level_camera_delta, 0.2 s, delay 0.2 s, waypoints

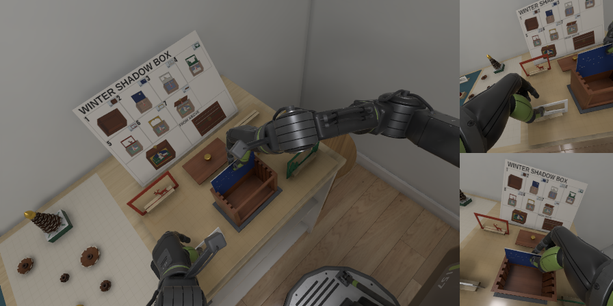R -75 552 315, -34 92 -19, -52 -1 85, 0, tips 15 39 124, 17 51 125, 6 45 63, -10 42 56, -22 42 51. L -174 592 134, 17 95 28, 78 4 -62, 11, tips 15 -28 125, 15 -66 126, 6 -43 74, -10 -41 66, -21 -39 60. Base. Camera 728, -13 84 53, 99 15 0

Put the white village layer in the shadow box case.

R500525500500500500501t501509497i502491496m500500500r500500500l500500500 L502519498500498501494t500496500i501506500m500500500r500500500l500500500 B500500500
